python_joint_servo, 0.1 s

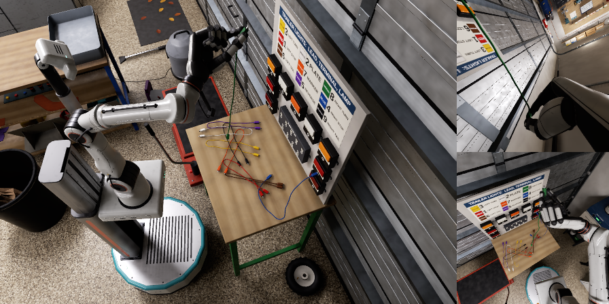R joints 13 -11 83 -54 -77 17, 594 119 909, 87 26 42, -28 96 -1, 0, tips 22 52 176, 23 81 178, 10 64 89, -14 61 79, -31 60 73. Torso joints 578. Base. Camera 557 -707 1564, -2 53 -85, 100 -5 -5
arm.servo_j([0.229, -0.194, 1.455, -0.949, -1.350, 0.294])
arm.gripper.move(0.000)
arm.move_thumb(0.022, 0.052, 0.176)
arm.move_index(0.023, 0.081, 0.178)
arm.move_middle(0.010, 0.064, 0.089)
arm.move_ring(-0.014, 0.061, 0.079)
arm.move_little(-0.031, 0.060, 0.073)
torso.move(0.578)
base.move(0.000, 0.000, 0.000)

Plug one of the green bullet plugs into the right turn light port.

arm.move_thumb(0.026, 0.072, 0.169)
arm.move_index(0.026, 0.061, 0.170)
arm.move_ring(-0.015, 0.061, 0.080)
arm.move_little(-0.030, 0.059, 0.073)
